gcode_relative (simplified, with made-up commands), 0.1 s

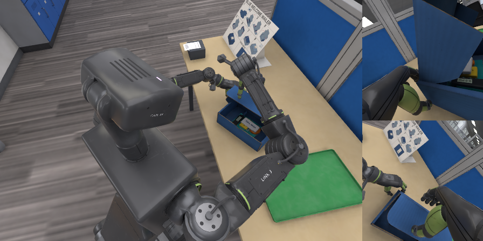R 554 36 1036, -3 -2 -100, 100 4 -3, 66, tips 15 6 124, 21 87 126, 4 87 125, -12 88 121, -28 90 109. L 655 123 832, 10 -42 -90, -69 62 -37, 44, tips 15 -17 125, 24 -76 125, 7 -76 126, -10 -40 66, -21 -39 59. Base. Camera -16 -257 1664, 34 48 -81, 75 -66 -7

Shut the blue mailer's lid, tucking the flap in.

T1 G91 G1 X-4.1 Y-0.6 Z-8.1 A-0.2 B-2.2 C-0.1 S66.1
T2 G91 G1 X0.0 Y0.0 Z0.0 A0.0 B0.0 C0.0 S44.2
